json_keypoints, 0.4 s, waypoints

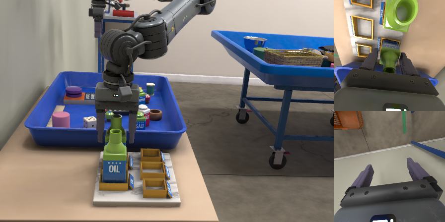R 350 -469 167, 0 0 -100, 0 100 0, 94. L 233 561 86, 0 -1 -100, 100 0 0, 60. Base. Camera 220 1375 441, -12 -94 -33, -99 10 8
{"right": {"points": [350.1, -469.1, 287.2, 350.1, -526.1, 167.2, 350.1, -412.1, 167.2]}, "left": {"points": [233.3, 562.5, 205.7, 273.3, 561.5, 85.7, 193.4, 561.4, 85.7]}, "base": [0.0, 0.0, 0.000]}

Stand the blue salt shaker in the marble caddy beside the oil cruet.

{"right": {"points": [350.4, -469.1, 287.4, 350.4, -526.1, 167.4, 350.4, -412.1, 167.4]}, "left": {"points": [230.0, 550.7, 266.7, 270.0, 550.5, 146.8, 190.1, 549.0, 146.7]}, "base": [0.1, -0.1, 0.000]}
